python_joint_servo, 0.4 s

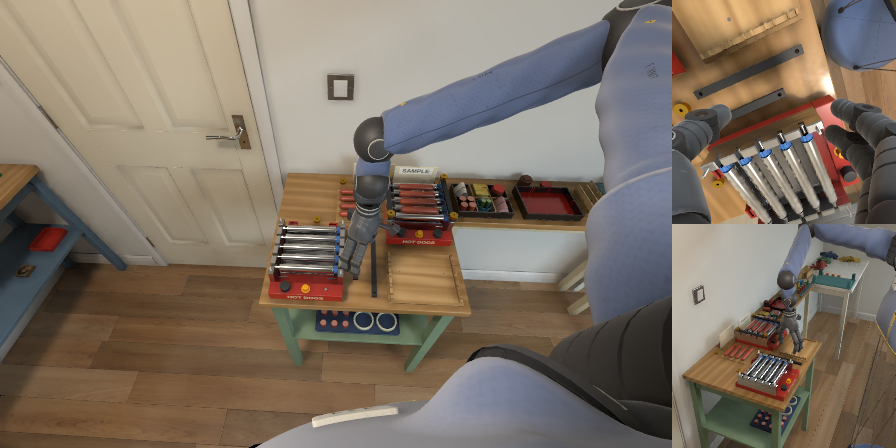R joints 96 49 -121 125 -64 -9 31, 557 -254 145, -4 4 -100, -66 75 6, 101, tips 0 -67 177, 15 58 178, -15 56 178. Torso joints 879. Base. Head -19 51. Camera 128 -33 869, 59 -20 -78, -33 -94 0
arm.servo_j([1.668, 0.855, -2.110, 2.184, -1.120, -0.164, 0.534])
arm.gripper.move(0.101)
arm.move_thumb(0.000, -0.067, 0.177)
arm.move_index(0.015, 0.058, 0.178)
arm.move_middle(-0.015, 0.056, 0.178)
torso.move(0.879)
base.move(0.000, 0.000, 0.000)
head.move(-0.333, 0.887)

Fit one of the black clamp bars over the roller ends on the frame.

arm.servo_j([1.568, 0.875, -2.144, 2.120, -1.039, -0.241, 0.533])
arm.gripper.move(0.079)
arm.move_thumb(0.000, -0.052, 0.177)
arm.move_index(0.015, 0.047, 0.178)
arm.move_middle(-0.015, 0.047, 0.178)
torso.move(0.878)
base.move(0.000, 0.000, -0.001)
